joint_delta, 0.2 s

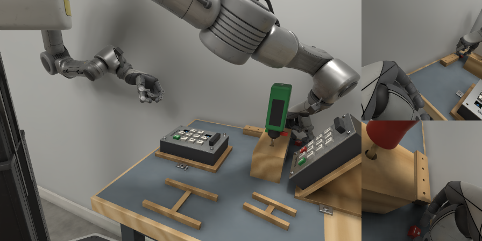R joints 50 34 -48 49 93 -61 -95, 743 -283 897, 27 -7 -96, -9 99 -10, 8, tips 17 33 123, 18 69 124, 7 47 80, -11 43 71. L joints -5 36 -61 131 -17 -50 102, 363 23 980, 4 -72 -69, -99 -13 9, 3, tips 17 -36 122, 18 -65 124, 7 -47 81, -11 -44 71. Torso joints 920. Base. Camera 123 -764 1230, 37 85 -36, 92 -40 1

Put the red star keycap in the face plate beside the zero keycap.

R500494501487499502491499t500500500i499500500m500500500r500500500 L500500500500499500500501t500501500i500500500m500500500r500500501 B500500500
